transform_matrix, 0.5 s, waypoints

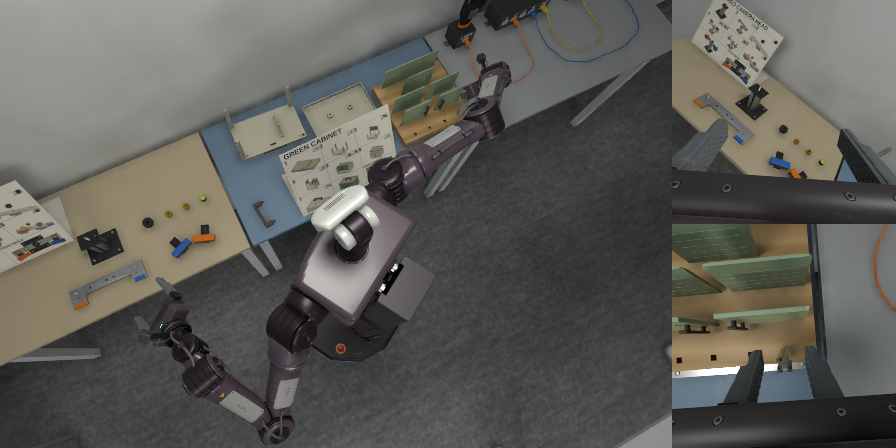R 35 -831 980, 30 -17 -94, -50 -86 0, 40. L 426 370 1245, 90 -13 -42, 2 -95 33, 110. Base. Camera -29 216 2406, 14 -24 -96, -84 -55 2
right matrix: 0.809 -0.505 0.301 0.035 -0.474 -0.863 -0.174 -0.831 0.348 -0.002 -0.938 0.980; gripper: 0.040
left matrix: 0.434 0.016 0.901 0.426 0.301 -0.945 -0.128 0.370 0.849 0.327 -0.415 1.245; gripper: 0.110
base: 0.000 0.000 0.000

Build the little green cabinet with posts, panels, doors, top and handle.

right matrix: 0.809 -0.507 0.298 0.035 -0.475 -0.862 -0.178 -0.831 0.348 0.002 -0.938 0.942
left matrix: 0.439 0.004 0.898 0.426 0.300 -0.944 -0.142 0.371 0.847 0.331 -0.416 1.245
base: 0.000 0.001 0.000
